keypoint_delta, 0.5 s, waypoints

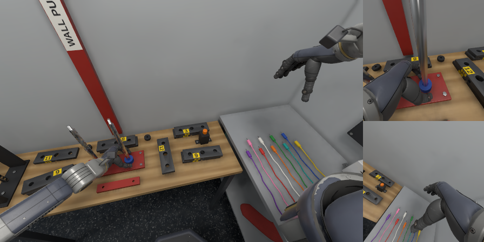R 326 269 388, 0 100 0, -22 0 98, 96, tips 15 -12 123, 21 106 124, 4 106 125, -13 107 122, -28 104 102. L -240 627 340, 49 85 21, 38 1 -93, 49, tips 15 -13 125, 24 -79 126, 7 -76 124, -10 -42 58, -22 -41 52. Base. Head -12 48. Camera 1416, 0 74 67, 100 0 0

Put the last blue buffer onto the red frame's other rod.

R499500501501500500501501500 L499502501509499479492500518t499509500i500490500m499485502r500501507l500501506 B500500500
